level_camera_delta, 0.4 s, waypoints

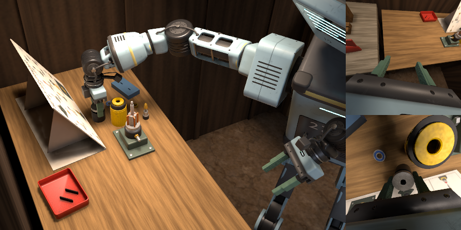R -238 1031 1128, 1 100 -1, 46 -1 -89, 50. L 297 852 678, -70 70 -12, -16 1 99, 68. Base. Camera 1078, 3 68 73, 100 -4 0

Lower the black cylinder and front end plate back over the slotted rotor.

R512423491500491499490 L500500500 B500500500
